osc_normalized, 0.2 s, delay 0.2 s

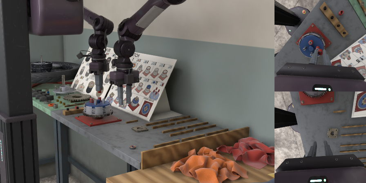R 288 -126 133, 0 0 -100, 100 0 0, 24. L 312 134 139, 0 1 -100, 76 65 1, 16. Base. Camera -521 -1466 508, 53 82 -21, 84 -54 0

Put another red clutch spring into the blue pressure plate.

[0.000, -0.002, 0.000, 0.000, 0.000, 0.000, 0.57, -0.090, -0.096, -0.049, 0.000, 0.000, 0.000, 0.78, 0.000, 0.000, 0.000]
